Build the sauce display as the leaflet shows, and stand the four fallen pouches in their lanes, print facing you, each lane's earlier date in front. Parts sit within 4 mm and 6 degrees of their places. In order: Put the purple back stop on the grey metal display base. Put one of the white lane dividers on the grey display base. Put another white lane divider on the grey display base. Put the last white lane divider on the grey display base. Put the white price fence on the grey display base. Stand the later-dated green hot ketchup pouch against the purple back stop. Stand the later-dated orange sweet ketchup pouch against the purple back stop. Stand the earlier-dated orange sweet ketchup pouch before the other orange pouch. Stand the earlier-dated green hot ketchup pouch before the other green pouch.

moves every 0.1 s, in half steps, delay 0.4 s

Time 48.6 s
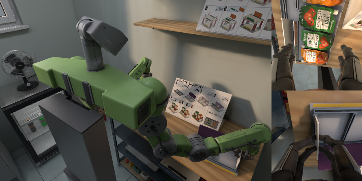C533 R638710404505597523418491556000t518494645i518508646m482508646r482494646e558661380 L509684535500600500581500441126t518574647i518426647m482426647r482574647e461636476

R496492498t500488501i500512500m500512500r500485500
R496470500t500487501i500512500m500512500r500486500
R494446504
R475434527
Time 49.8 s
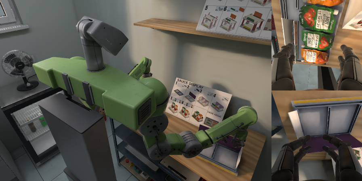C533 R624696420506598520422492562030t518477647i518523646m482523646r482476646e550661387 L509684535500600500581500441126t518574647i518426647m482426647r482574647e461636477

R420484612496522502500
R418486610496522502500
R422488612496522504500
R428492616496522506500
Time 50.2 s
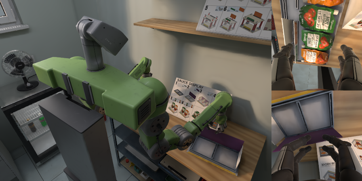C533 R609693444506599513433494574030t518477647i518523646m482523646r482476646e544661398 L509684536500600500581500441126t518574647i518426647m482426647r482574647e461636476

R434496617494520508500
R442506609492518508500
R451516598492514508500
R467530564496508506500
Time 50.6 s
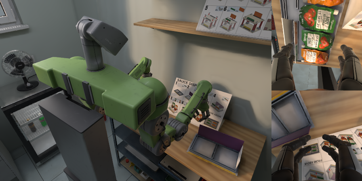C533 R593691468506599508446496584030t518477646i518523646m482523646r482476646e540659411 L509684535500600500581500441126t518574647i518426647m482426647r482574647e461636476

R482536531498504504500
R494526508
hold
hold
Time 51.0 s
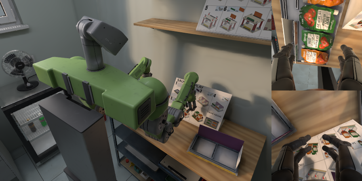C533 R580693491502600500458500591030t518477646i518523646m482523646r482476646e539651428 L509684536500600500581500441126t518574647i518426647m482426647r482574647e461636476

hold
hold
hold
hold
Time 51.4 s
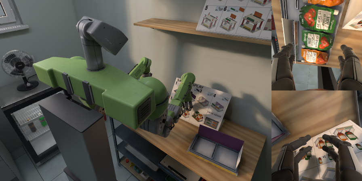C533 R578698495500600499460501592030t518477646i518523646m482523646r482476646e539651431 L509684536500600500581500441126t518574647i518426647m482426647r482574647e461636476

R500498494
hold
hold
hold
hold
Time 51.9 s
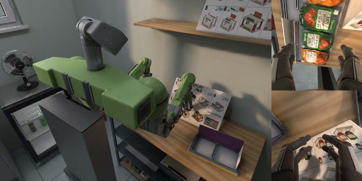C533 R578698495500600499460501591030t518477646i518523646m482523646r482476646e539651431 L509684536500600500581500441126t518574647i518426647m482426647r482574647e461636476

B501506507
B503518520
B505531535
B507542547
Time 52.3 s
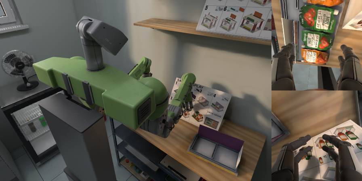C533 R578698495500600499460501591030t518477646i518523646m482523646r482476646e539651430 L509684536500600500581500441126t518574647i518426647m482426647r482574647e461636476

B508551556
B509557562
B508560565
B508558564
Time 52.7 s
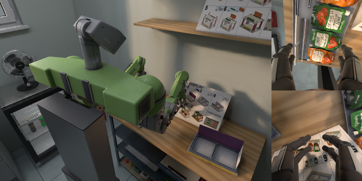C533 R565698509499600500453500588030t518477646i518523646m482523646r482476646e532651440 L493683544499600500585501447126t518574647i518426647m482426647r482574647e452636481

B507554560
B507546553
B505537541
B504525528
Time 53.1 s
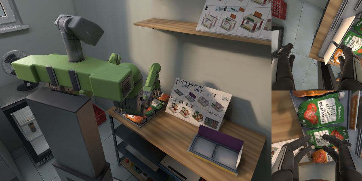C533 R522698545500600499438501578030t518477646i518523646m482523646r482476646e504651469 L444684567500600500593500463126t518574647i518426647m482426647r482574647e418636495

B502512514
hold
hold
hold
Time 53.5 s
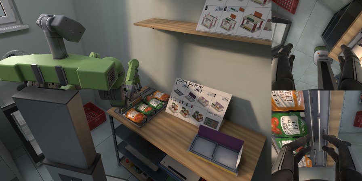C533 R484698565501600499427501569030t518477646i518523646m482523646r482476646e476652489 L405684576501600500597499476126t518574647i518426647m482426647r482574647e387636502

hold
R490498501
hold
hold
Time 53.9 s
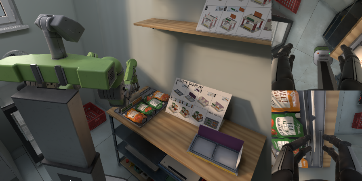C533 R483698566500600499427500568030t518477646i518523646m482523646r482476646e472652492 L403683576500600500597500478126t518574647i518426647m482426647r482574647e382636503

hold
hold
R512514493
R520528493502502500500
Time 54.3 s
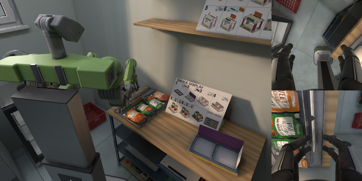C533 R481698567500600499427501568030t518477646i518523646m482523646r482476646e472651492 L402684576500600500598500478126t518574647i518426647m482426647r482574647e382636503

R514522495
R504506496
hold
R500498496
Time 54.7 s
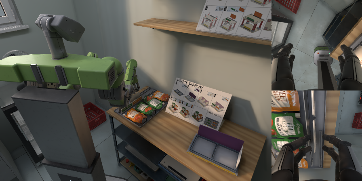C533 R484700566500600499427501568030t518477646i518523646m482523646r482476646e472652492 L402684576500600500597500478126t518574647i518426647m482426647r482574647e382636503

hold
hold
hold
hold
hold
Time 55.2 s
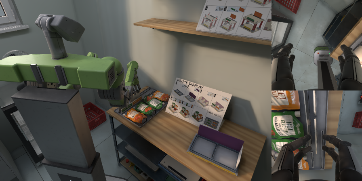C533 R485702566500600500427500568030t518477646i518523646m482523646r482476646e473654491 L402684576500600500598500478126t518574647i518426647m482426647r482574647e382636503

R498516498t500505500i500496500m500496500r500504500
R498534498
R498540498t500505500i500496500m500496500
R500532498t500505500i500496500m500496500r500504500
R500518498t500505500i500496500m500496500
Rt500505500i500496500m500496500r500504500
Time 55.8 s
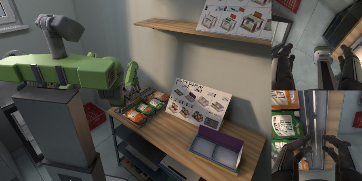C533 R485705566500600500427500568026t518479647i518522646m482522646r482478646e473654491 L402684576500600500597500478126t518574647i518426647m482426647r482574647e382636503

Rt500505500i500496500m500496500r500504500
Rt500505500i500496500m500496500
Rt500505500i500496500m500496500r500504500
Rt500505500i500496500m500496500
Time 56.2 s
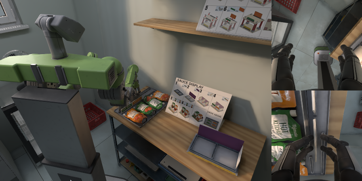C533 R485711566500600500427500569015t518486646i518517646m482517646r482482646e473656490 L402684576500600500597500478126t518574647i518426647m482426647r482574647e382636503

Rt500505500i500495500m500496500r500504500
Ri500495500m500496500r500504500
Rt501500500i500501500m500501500
Ri500501500m500501500r500504501
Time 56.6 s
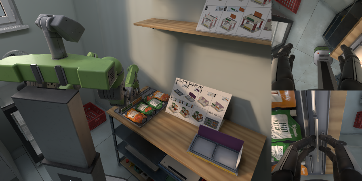C533 R485710566500600500427500569005t518492647i518513646m482513646r482486646e473656490 L402684576500600500597500478126t518574647i518426647m482426647r482574647e382636503

Rt500500499r500504500
Rr500504500
R498494496t500507497i500491496m500491496r500507496
R498472496t500516492i500477489m500478489r500519489
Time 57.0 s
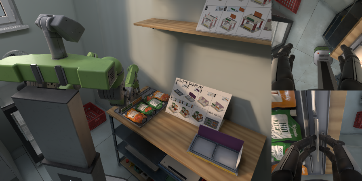C533 R485710566500600500427500568002t519493647i518511647m482512647r482490646e473656490 L402684576500600500597500478126t518574647i518426647m482426647r482574647e382636503

R502444494502498500500t500524486i500467480m500467480r500530480
R509414486508500498500t500524485i500465478m500467479r500531479
R517394473516500497500i500466478m500468480
R537394450524500495500
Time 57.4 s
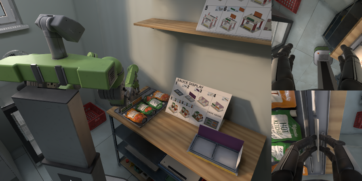C533 R484710566500600500427500568000t518494646i518511646m482511646r482494646e473656490 L402684576500600500597500478126t518574647i518426647m482426647r482574647e382636503

R556410427528498491500
R573440406525498489500
R583466398517498489500
R588484394507498490500
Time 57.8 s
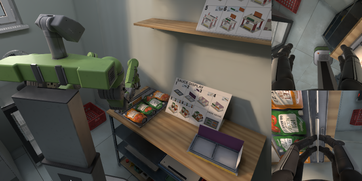C533 R487691563502600509427495568000t519496646i518509646m482509645r482495645e473655487 L402684576500600500597500478126t518574647i518426647m482426647r482574647e382636503

R588494394501498490500
R588498394499500488500
R588498394497500488500
R588496392495500490500
